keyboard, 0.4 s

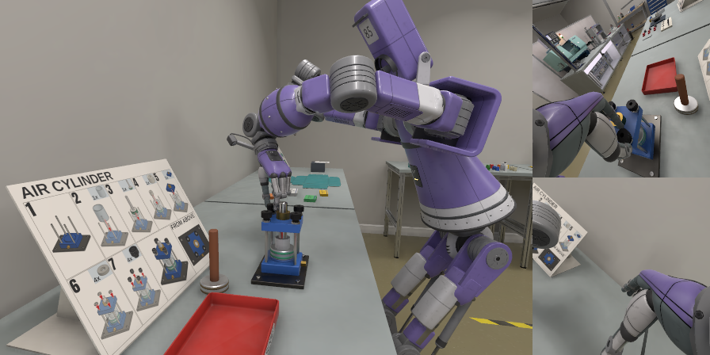R 35 11 1105, 0 100 0, -100 0 2, 96, tips 15 -12 123, 21 106 124, 4 106 125, -13 107 122. L 15 191 779, 0 100 -1, -46 1 89, 16, tips 15 -25 124, 15 -69 126, 7 -44 74, -10 -40 66. Base. Camera 350, 0 16 99, 100 0 0

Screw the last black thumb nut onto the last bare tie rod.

L> x7 thumb 0 -4 0 index 0 5 0
